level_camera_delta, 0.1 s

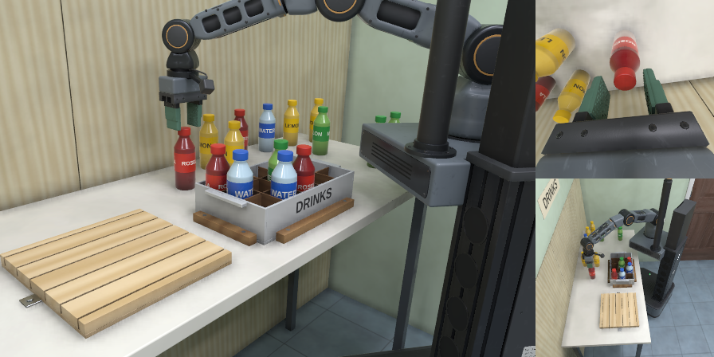R -183 230 1027, 0 100 0, -65 0 -76, 48. Base. Camera 388, 1 33 94, 100 -4 0

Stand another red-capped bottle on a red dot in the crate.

R499519500500500500494 B500500500
